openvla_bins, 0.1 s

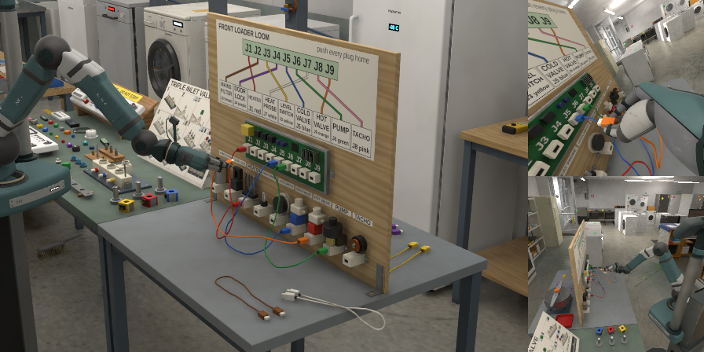R -112 -34 2300, 82 17 55, 47 34 -81, 6, tips 15 31 124, 16 58 126, 7 45 63. Base. Camera 995, -1 -94 -33

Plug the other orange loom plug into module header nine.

137 131 118 126 131 131 0 128 128 128 128 128 128 128 128 128 128 128 128
